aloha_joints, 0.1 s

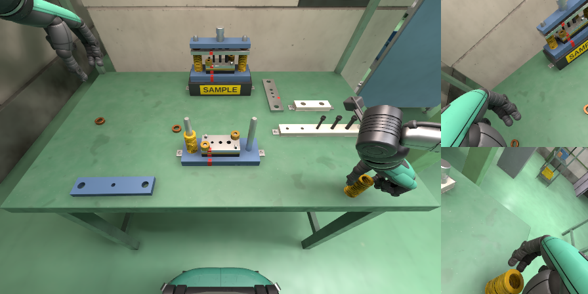R joints 117 75 -127 134 62 -105 149, 349 -351 62, 1 0 -100, -1 -100 0, 48, tips 15 16 124, 24 79 126, 6 78 125, -10 40 66, -21 39 59. L joints 92 70 -64 112 -108 82 -140, 521 287 261, -1 0 -100, -100 0 1, 45, tips 15 -16 124, 24 -77 125, 6 -77 126, -10 -40 66, -21 -40 59. Torso joints 241. Base. Head 0 44. Camera 136 0 466, 62 0 -78, 0 -100 0
[1.604, 1.229, -1.115, 1.956, -1.878, 1.432, -2.447, 0.47, 0.015, -0.016, 0.124, 0.024, -0.077, 0.125, 0.006, -0.077, 0.126, -0.010, -0.040, 0.066, -0.021, -0.040, 0.059, 2.044, 1.311, -2.223, 2.337, 1.075, -1.838, 2.609, 0.50, 0.015, 0.016, 0.124, 0.024, 0.079, 0.126, 0.006, 0.078, 0.125, -0.010, 0.040, 0.066, -0.021, 0.039, 0.059, 0.241, 0.000, 0.000, 0.000, 0.001, 0.771]

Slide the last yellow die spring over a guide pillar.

[1.604, 1.229, -1.115, 1.956, -1.878, 1.432, -2.447, 0.47, 0.015, -0.016, 0.124, 0.024, -0.077, 0.125, 0.006, -0.077, 0.126, -0.010, -0.040, 0.066, -0.021, -0.040, 0.059, 2.044, 1.311, -2.223, 2.337, 1.076, -1.838, 2.609, 0.39, 0.015, 0.022, 0.124, 0.024, 0.073, 0.126, 0.006, 0.073, 0.125, -0.010, 0.040, 0.066, -0.022, 0.039, 0.059, 0.241, 0.000, 0.000, 0.000, 0.001, 0.771]
